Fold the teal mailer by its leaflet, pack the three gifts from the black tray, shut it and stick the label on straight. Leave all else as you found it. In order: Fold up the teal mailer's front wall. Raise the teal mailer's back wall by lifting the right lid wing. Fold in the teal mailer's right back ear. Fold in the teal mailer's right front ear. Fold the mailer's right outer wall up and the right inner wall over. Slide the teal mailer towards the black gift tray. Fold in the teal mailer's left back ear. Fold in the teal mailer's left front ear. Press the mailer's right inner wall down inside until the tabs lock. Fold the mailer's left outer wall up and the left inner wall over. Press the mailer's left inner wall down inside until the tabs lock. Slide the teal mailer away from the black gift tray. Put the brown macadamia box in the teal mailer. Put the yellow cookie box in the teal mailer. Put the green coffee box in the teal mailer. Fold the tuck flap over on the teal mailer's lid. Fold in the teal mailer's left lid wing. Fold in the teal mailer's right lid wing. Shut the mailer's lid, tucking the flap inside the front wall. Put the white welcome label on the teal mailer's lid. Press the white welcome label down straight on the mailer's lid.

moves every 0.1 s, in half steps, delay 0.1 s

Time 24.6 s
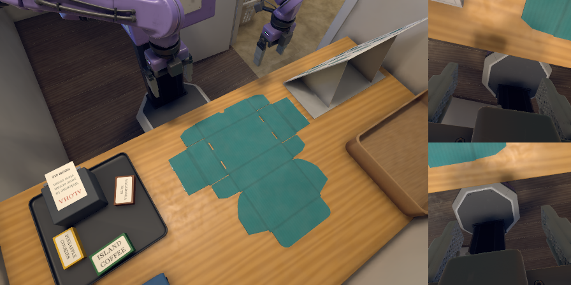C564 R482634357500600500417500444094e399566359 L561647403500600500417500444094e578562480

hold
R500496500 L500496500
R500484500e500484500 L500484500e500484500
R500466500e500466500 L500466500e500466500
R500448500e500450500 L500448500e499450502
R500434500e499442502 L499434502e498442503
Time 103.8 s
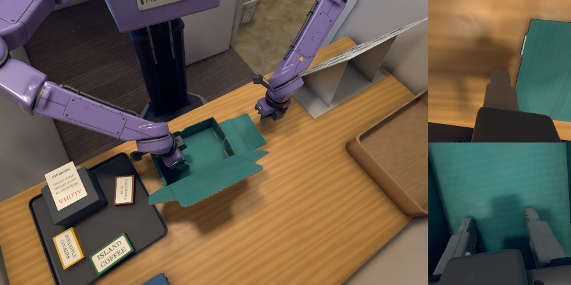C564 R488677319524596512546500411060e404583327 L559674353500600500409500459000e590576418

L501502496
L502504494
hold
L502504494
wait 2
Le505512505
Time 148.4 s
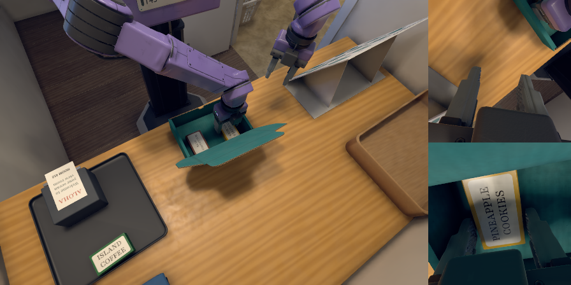C564 R526675349500600500412500453059e459570340 L558630365492600496408494539044e596559443

R492366500498504499500e456420501
R456368494496516499500
R414390487490534499500
R371428477486550498500e399392512
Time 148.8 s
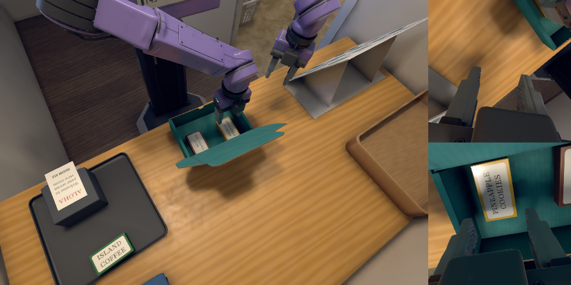C564 R524656348501600499411500455059e452558340 L558630365492600496408494539044e596559443

R346456473482560499518e393400521
R332476471482566499500e391410526
R329484464482568499500e393420535
R335488445484568500500e397436536
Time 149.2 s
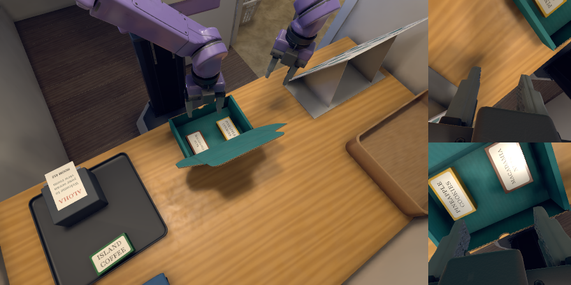C564 R502647344500599490401499484077e436541342 L558630365492600496408494539044e596560443

R347492423485568500500e403454530
R374494391487566501500e418480513
R402498366491562502500e437502495
R432502345496554501500e460522479
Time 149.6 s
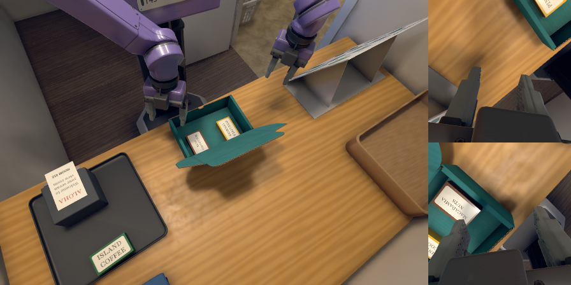C564 R477645333496598482402500521077e419533347 L558630365492600496408494539044e596559443

R452504334498548501500e479536469
R464504328498546501500e493546463
R466504327498544501500e507552458
R466504327499544502500e516558457
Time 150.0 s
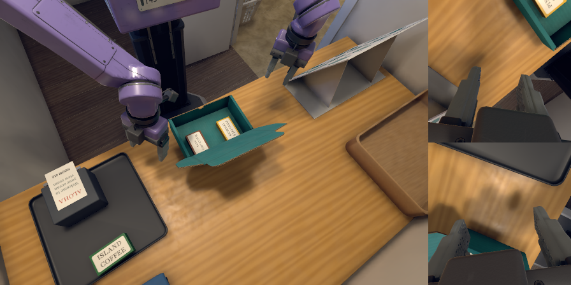C564 R468645308491598482412500548077e414537343 L558630365492600496408495539044e596559443

R468504328500542500500e527564455
R468506328498542499500e535576454
R469510332498542499500e546586454
R468540350498536501500e551602456
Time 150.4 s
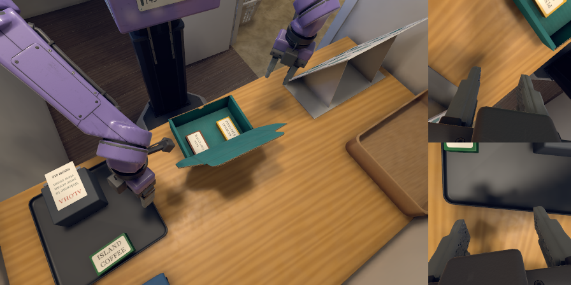C564 R463646281486598485426500567077e417547335 L558630365492600496408495539044e596559443

R467572377498528501500e550614460
R471592417498518501500
R478590452
R485564479
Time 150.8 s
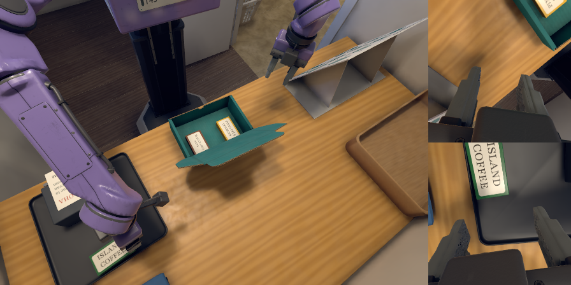C564 R459654259483598488439499579077e425565329 L558630365492600496408495539044e596560443

hold
hold
hold
hold
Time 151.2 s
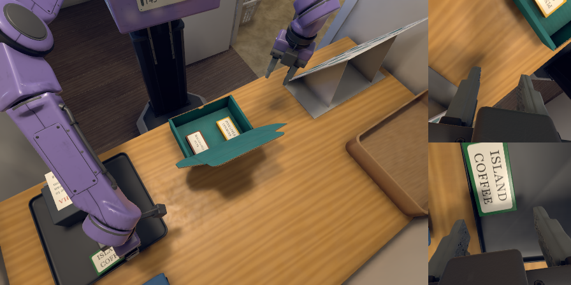C564 R457662257483598488440500580077e427571328 L558630365492600496408495539044e596559443

R499516496
R500532494
R500554494
R498564491
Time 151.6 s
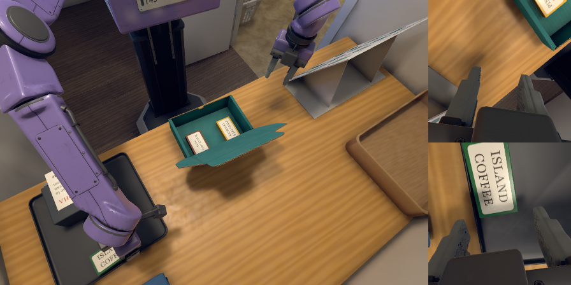C564 R457664256483598487440500580077e427572327 L558630365492600496408495539044e596560443

R498558493
R497540495
R499520498
R498508499500498500497
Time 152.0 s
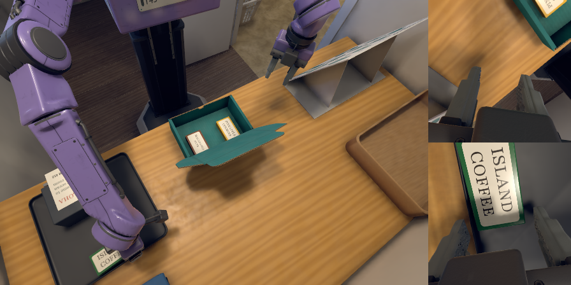C564 R456673255483598488441500580077e430580327 L558630365492600496408495539044e596560443

hold
R500500500500500500497
hold
R498500499500500500497
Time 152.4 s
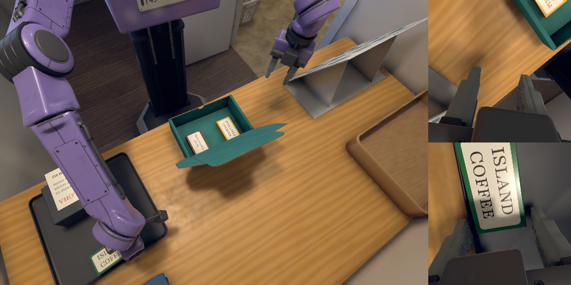C564 R456674255483598488440500580071e430581327 L558630365492600496408495539044e596560443

hold
R500498500500500500497
hold
R500500500500500500497
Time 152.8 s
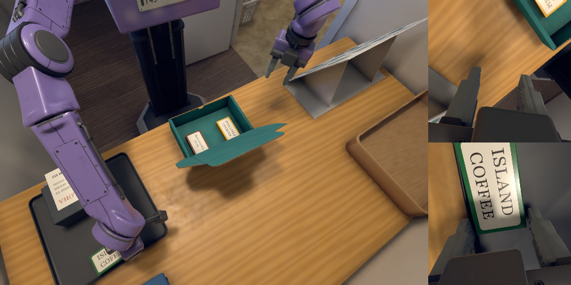C564 R456674255483598488440500580065e430581327 L558630365492600496408495539044e596560443

R500500500
R500500500500500500497
hold
R499500502500500500497
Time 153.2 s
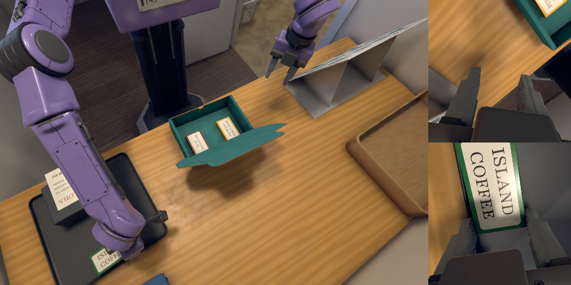C564 R456674255483598488440500580059e430581327 L558630365492600496408495539044e596560443

hold
R500500500500500500497
hold
R500494500
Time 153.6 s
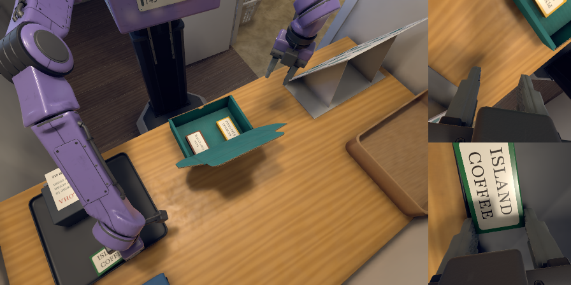C564 R456674255483598488440500580056e430581327 L558630365492600496408495539044e596560443

R500474500
R500444500e479460502
R500402500
R501370504
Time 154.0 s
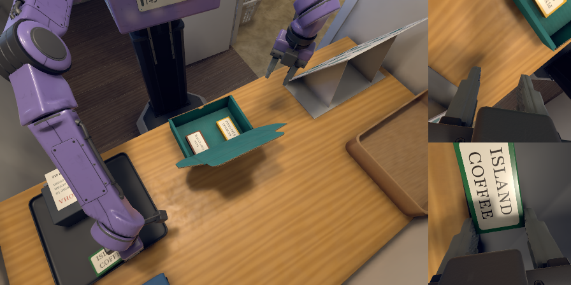C564 R456671255483598488440500580055e430578327 L558630365492600496408494539044e596559443

R502356523500494500500
R503366549500488500500
R508406591500478500500e436386537
R512448625500470500500e431398541
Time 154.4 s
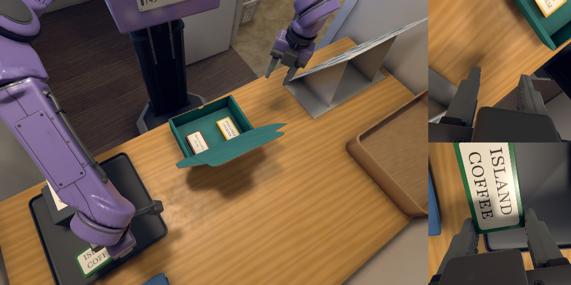C564 R457650257484598487438500579055e424562329 L558630365492600496408494539044e596559443

R515482651502462501500e434412544
R516496662502460501500e444424545
R518500664502458501500e454434546
R517502666502460501500e463442544
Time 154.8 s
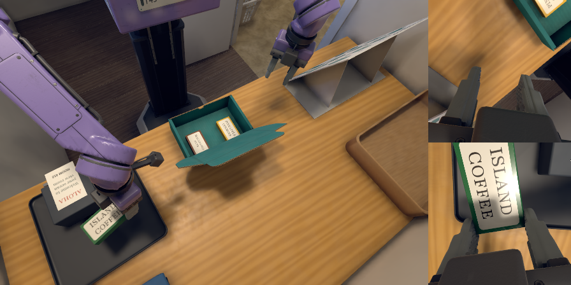C564 R459644279486598483425501566055e413547336 L558630365492600496408494539044e596559443

R517502666502458501500e472448542
R517502666502458501500e481454540
R521502665502458501500e492458537
R529502661502456501500e506464533
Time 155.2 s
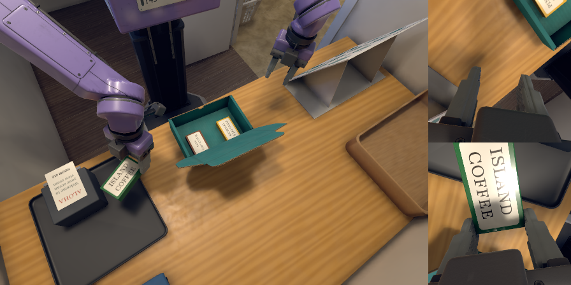C564 R462644305490598481412501547055e408538343 L558630365492600496408494539044e596559443

R547502656502450501500e527470524
R565502648502442501500e550476516
R590502634502434501500e573488505
R611504619502430501500e590498497
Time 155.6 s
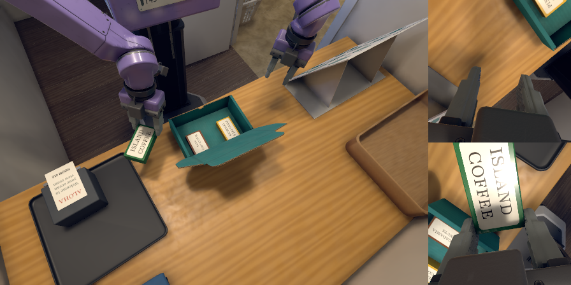C564 R468644330496598479402500522055e411532348 L558630365492600496408495539044e596559443

R629504605502428501500e602512492
R638506594502426501500e606524490
R640518579502428501500e609538486
R634532563502434499500e608550484
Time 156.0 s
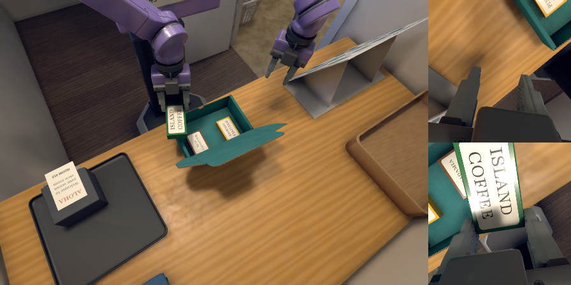C564 R487644347503598479402499482055e426532348 L558630365492600496408495539044e596559443

R601550534502454499500e590554481
R565558505501474498500e563550482
R531546492e535536485
R511528491501496498500e515520492
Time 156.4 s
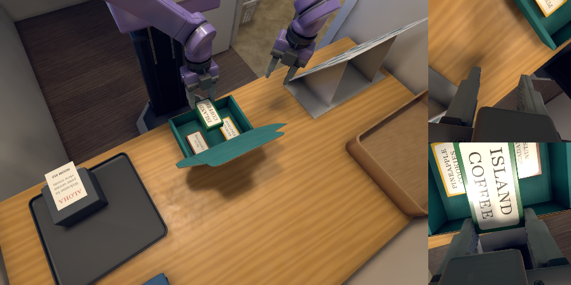C564 R505651355508598481411499455055e441540345 L558630365492600496408495539044e596559443

R503510497
hold
hold
hold
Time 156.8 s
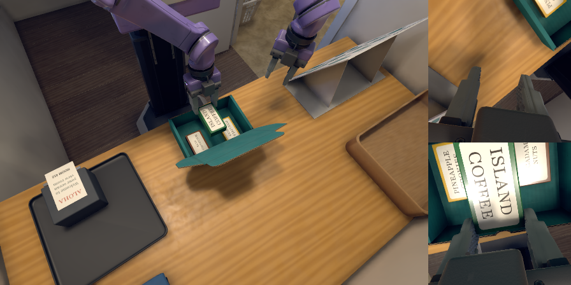C564 R506654353509598481412500453055e443543344 L558630365492600496408495539044e596559443

R500518500
R501538498
R501568498e538538492
R503588497e546552490
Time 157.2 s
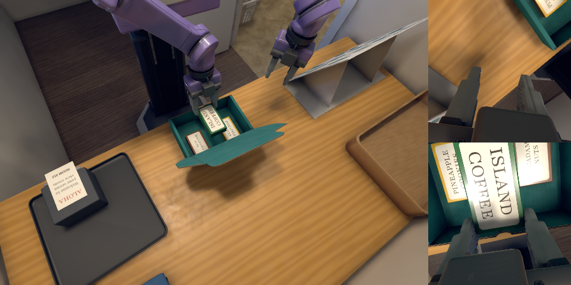C564 R506657353509598482412500453055e445544344 L558630365492600496408495539044e596559443

R502590499e546556490
R502578499
R501554498
R498536499
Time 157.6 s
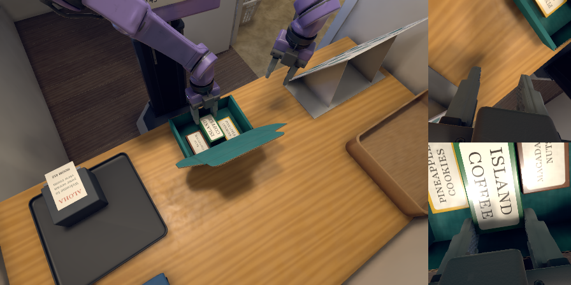C564 R507670353509598482412500453055e452552342 L558630365492600496408495539044e596559443

hold
R500508500500500500508
hold
R500496500
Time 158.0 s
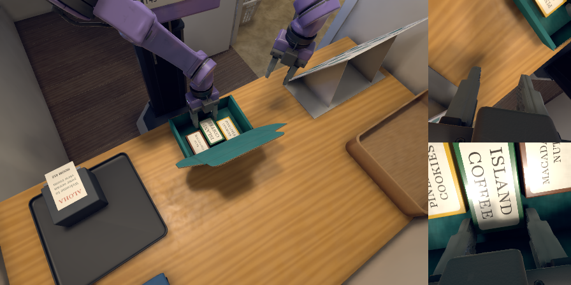C564 R507675353509598481412500453063e454555342 L558630365492600496408495539044e596559443

R500470500
R498436499e468460504
R497390497501498498500e438434506
R489358493502492494500e401424500
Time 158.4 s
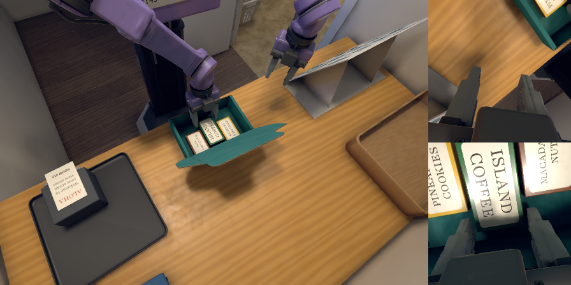C564 R507671353509598482412500453063e453552342 L558630365492600496408494539044e596559443

R468354473507472483500e336440478
R443370451512450472500e274478463
R420400435516432463500e234526463
R412422428518424457500e222582476
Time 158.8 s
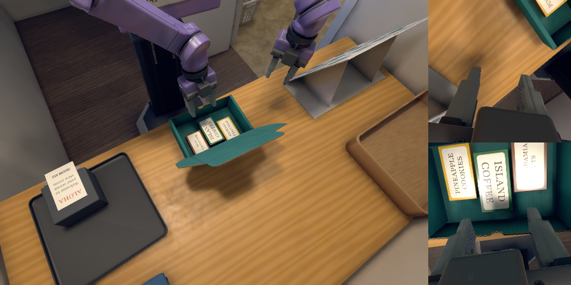C564 R503649349518597486418507443063e430542340 L558630366492600496408494539044e596559443

R409434421526426457497
R410438413540436459500
R425444411558462470497
R452454417576496487500
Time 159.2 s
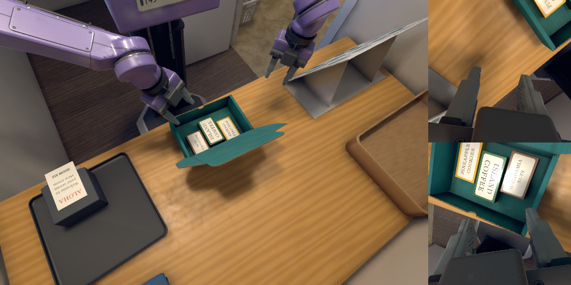C564 R489637337541591511451532419060e388558338 L557630365492600496408495539044e596559443

R484466427585526509497 L506502487500504506500
R509476438588546526500 L511504466499512520500
R523480446588554536497e585500461 L520504433498524539500
R529484448587558540500e585510463 L529506400496538559500
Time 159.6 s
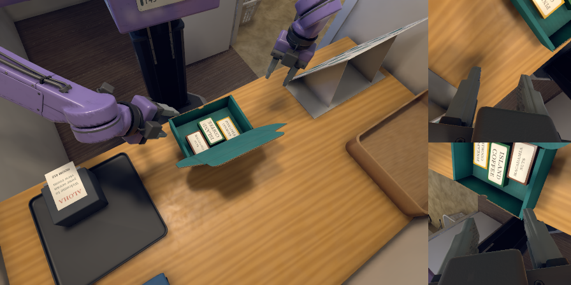C564 R483630324544577546447564444054e387565336 L558630364489599496409492541044e596560442

R530484450581554539497e579518468 L534504381496544569500
R527486453574550534500 L535504379494544569500
R524488457566546532497 L531502386493540564500
R524486459566546532500 L526500403493536556500
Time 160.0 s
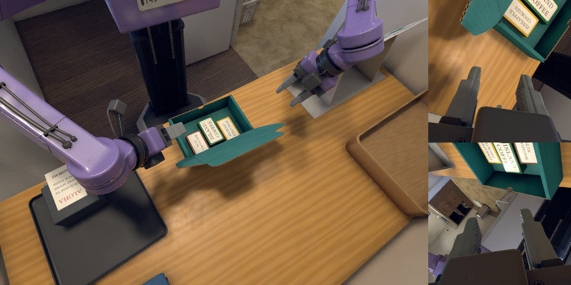C564 R488628316546561564423564495048e400566330 L563631347456590502428464559044e594569429

R526484457569548535497 L522498419495532550500
R528484452575552537500 L516498442494524538500
R531484446579554538500 L508500465
R532484442582558541500
